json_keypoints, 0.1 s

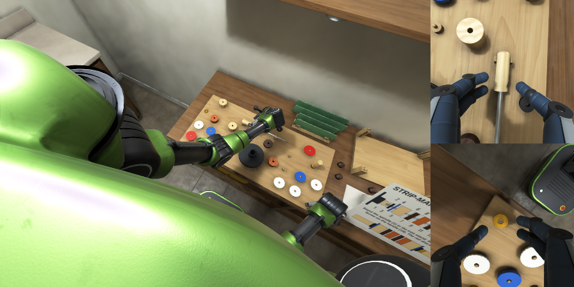R 368 -390 50, -1 -1 -100, -64 77 0, 44, tips 0 -31 146, 12 30 147, -12 30 147. L 646 82 81, 0 42 -91, 100 -1 0, 42, tips 0 30 145, 12 -29 146, -12 -29 146. Base. Camera 85 28 912, 35 20 -91, 50 -87 0
{"right": {"points": [368.5, -388.9, 170.3, 388.1, -414.5, 50.3, 346.9, -365.3, 50.2], "thumb": [0.0, -31.3, 145.8], "index": [11.5, 30.0, 146.6], "middle": [-11.5, 30.0, 146.7]}, "left": {"points": [645.7, 30.9, 189.3, 676.9, 81.6, 80.5, 614.5, 82.0, 80.7], "thumb": [0.0, 30.2, 145.4], "index": [11.5, -29.3, 146.4], "middle": [-11.5, -29.3, 146.4]}, "base": [0.0, 0.0, 0.000]}

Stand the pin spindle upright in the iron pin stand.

{"right": {"points": [368.8, -389.0, 170.1, 402.6, -431.5, 50.2, 332.9, -348.4, 50.1], "thumb": [0.0, -58.2, 148.8], "index": [11.5, 59.0, 149.6], "middle": [-11.5, 59.0, 149.7]}, "left": {"points": [646.1, 30.6, 189.2, 677.2, 81.4, 80.5, 614.8, 81.7, 80.7], "thumb": [0.0, 30.1, 145.4], "index": [11.5, -29.0, 146.3], "middle": [-11.5, -29.0, 146.3]}, "base": [0.0, 0.2, 0.000]}
